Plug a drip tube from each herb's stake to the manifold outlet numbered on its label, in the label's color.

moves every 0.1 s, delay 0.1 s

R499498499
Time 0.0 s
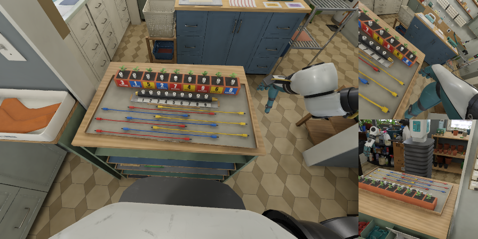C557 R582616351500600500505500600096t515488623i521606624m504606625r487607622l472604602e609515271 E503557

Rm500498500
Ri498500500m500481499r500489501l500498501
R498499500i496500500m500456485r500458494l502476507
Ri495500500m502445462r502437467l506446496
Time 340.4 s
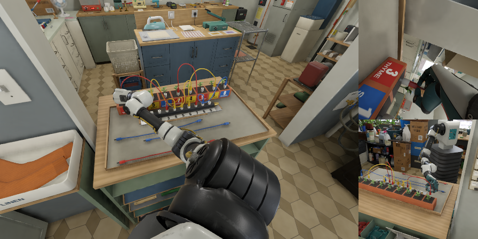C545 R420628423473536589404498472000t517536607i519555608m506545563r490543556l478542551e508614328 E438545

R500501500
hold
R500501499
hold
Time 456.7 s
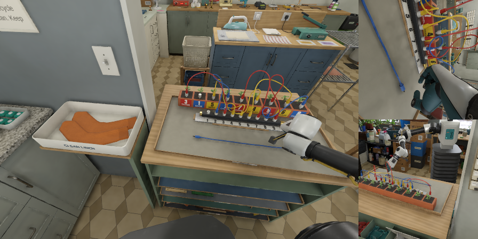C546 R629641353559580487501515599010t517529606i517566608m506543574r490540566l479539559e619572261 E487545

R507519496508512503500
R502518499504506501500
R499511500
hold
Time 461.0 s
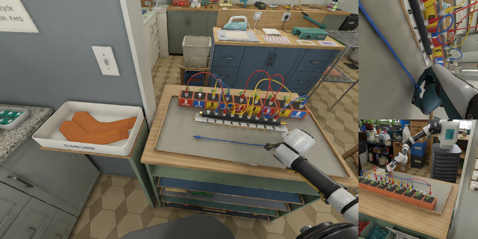C546 R633655351553584487516505599002t518533608i519556609m506543566r490540560l479540553e609598254 E487545

R499486500m500500497l500501498
R499487500m500501498r500501498
R499490500500501500500
hold
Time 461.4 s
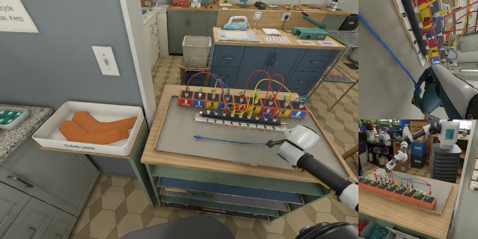C546 R633650351553584487516505599002t518533607i519556609m506544563r490541557l478541551e614590255 E487545

R499498499m500501500r499502499l500501500
hold
hold
R490486504503502502500
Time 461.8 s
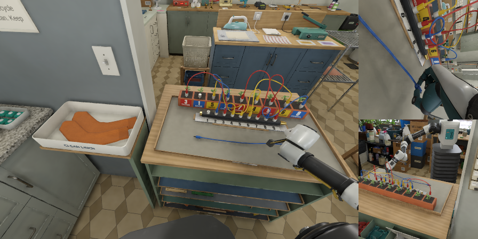C546 R633649351553584487517505598003t518533607i519556609m506545563r490543556l478542551e614589255 E487545

R480476508507505505500
R467476514511508508500
R459482517514511511500
R454485519518513512500t500511493i502488493
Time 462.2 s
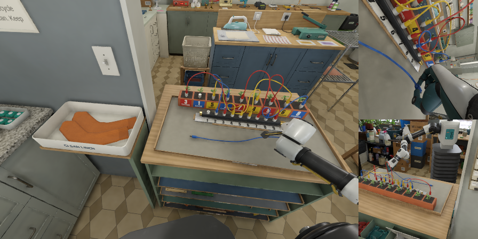C546 R622642356544589493526494596003t518533607i519556609m506545563r490543556l478542551e615587257 E487545

R455488519519514513500t500510493i502489493
R456489519520515514500t500511493i501488493
R457489518520515514500t501509495i497490494
R458490518520515514500t502510494i500487492
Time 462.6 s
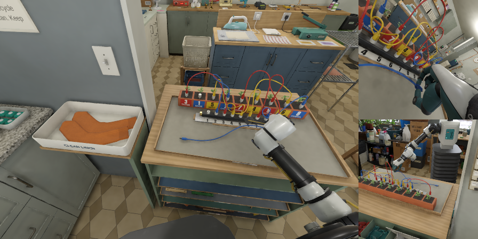C546 R603637365525596513549476584002t516534607i519557609m506545563r490543556l478542551e600609260 E487545

R460492517520514514500t502510494i503487492
R460494517520514514500t502510493
R461496516519515513500t502509494i502488493
R460498516519515513500
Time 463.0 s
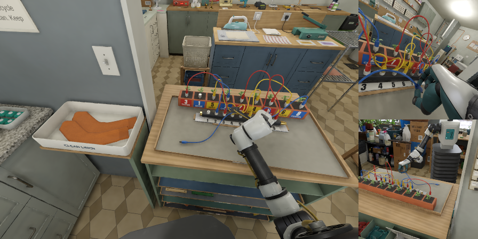C546 R585634374511592537572467561003t517533607i518557609m506545563r490543556l478542551e578624265 E487545

R460499517520514514500
R459501517521515514500
R459501517520515514500
R456502518520515514500
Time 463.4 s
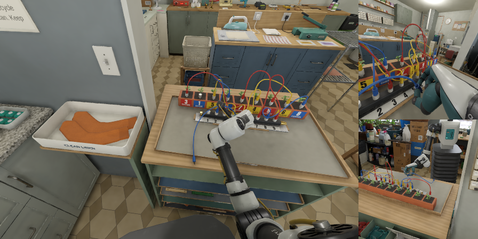C546 R567634382504579562590470533003t518533607i518557609m506545563r490543556l478542551e553631268 E487545

R455502519520514514500
R455502521519514513500
R457503523518513512500
R466505527516510511500
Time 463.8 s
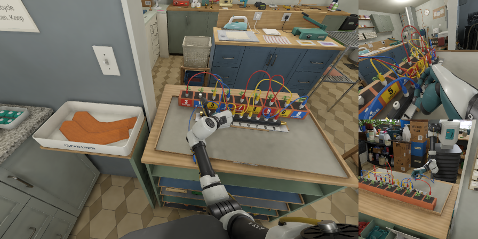C546 R548635392506559580598483505003t518533607i518557609m506545563r490543556l478542551e532630274 E487545

R478506529513508509500
R492507527507505505500t501512493i503486491
R500507522503502502500t501514491i503484489
R503505516t502516490i504482488
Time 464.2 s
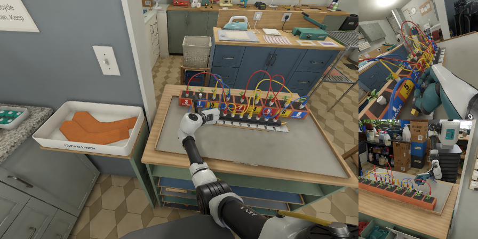C546 R541638404509547588600494493003t517533607i518557609m506545563r490543556l478542551e525623285 E487545

R502503511i504483488
R501501505t501511493i502487491m500500499r500501499l500500499
Rt501509494i502488493
R499498499
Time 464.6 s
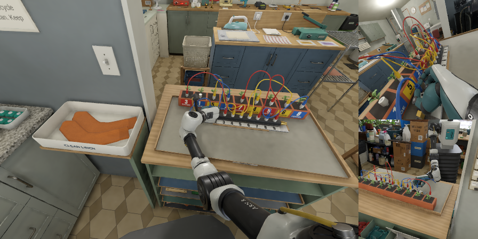C546 R541640409509546588600494493002t517534607i519557609m506545562r490543555l478542551e526619291 E487545

hold
hold
hold
hold
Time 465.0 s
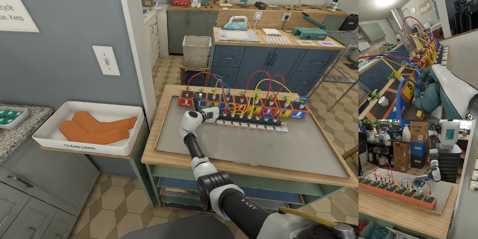C546 R541640409509546588600494493002t517534607i520557609m506545562r490544555l478542550e526619291 E487545

hold
hold
hold
hold
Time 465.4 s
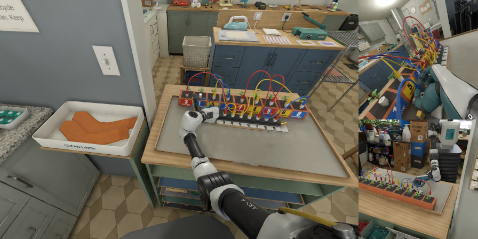C546 R541640409509546588600494493002t517534607i520557609m506545562r490544555l478542550e526619291 E487545

hold
hold
hold
hold
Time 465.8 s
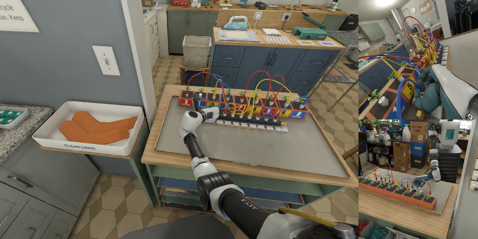C546 R541640409509546588600494493002t517534607i520557609m506545562r490544555l478542550e526619291 E487545

hold
hold
hold
R499500499500500502500
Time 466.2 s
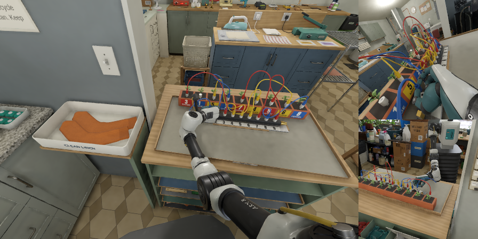C546 R541640409509546588600494493002t517534607i520557609m506545562r490544555l478542550e526619291 E487545

R499501500499500504500
R499501501499500505500
R498501500499500504500
R499501499500500502500
